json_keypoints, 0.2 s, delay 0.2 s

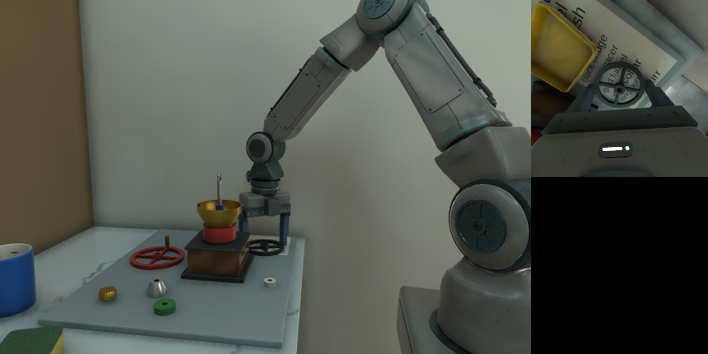R 452 -266 25, 1 -1 -100, -74 -67 0, 91. Camera 258 504 316, 24 -96 -17, -97 -25 1
{"arm": {"points": [450.9, -265.0, 145.4, 492.6, -228.2, 25.5, 410.6, -303.0, 25.4]}}

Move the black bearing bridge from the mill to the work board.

{"arm": {"points": [451.9, -265.4, 142.7, 497.4, -223.9, 22.4, 405.7, -307.4, 22.9]}}
